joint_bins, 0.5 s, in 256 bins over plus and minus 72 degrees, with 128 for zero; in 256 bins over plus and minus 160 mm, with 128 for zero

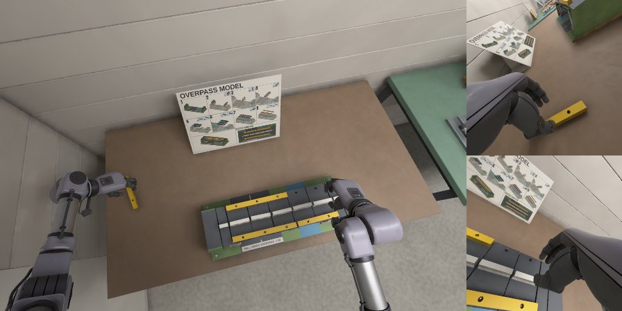R joints -26 20 128 11 -64 14, 348 -329 209, 0 0 -100, 100 1 0, 30, tips 15 24 124, 22 69 125, 5 70 125, -11 40 66, -27 38 59. L joints 4 34 69 72 -68 -82, 401 440 60, 0 0 -100, -52 85 0, 36, tips 15 -21 124, 23 -72 125, 5 -73 125, -11 -40 66, -27 -37 59. Torso joints 698. Base. Head 0 69. Camera 216 0 935, 36 0 -93, 0 -100 0

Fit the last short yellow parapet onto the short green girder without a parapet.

128 128 128 128 128 128 80 128 128 128 128 128 128 128 128 128 128 128 128 128 128 128 135 126 116 127 124 116 96 128 128 128 128 128 128 128 128 128 128 128 128 128 128 128 128 128 128 128 128 128
